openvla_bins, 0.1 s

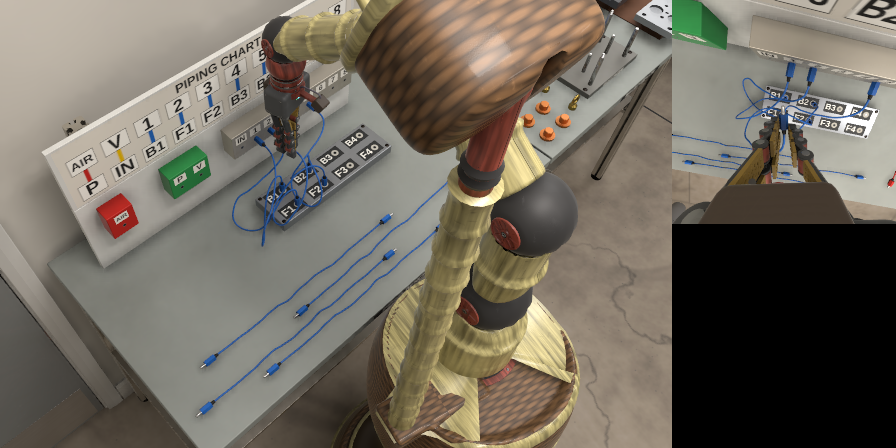R -99 -170 1411, -3 57 82, 53 -69 50, 12. Base. Camera 1287, 2 -56 -83

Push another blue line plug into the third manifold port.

133 118 139 129 135 138 1 128 128 128
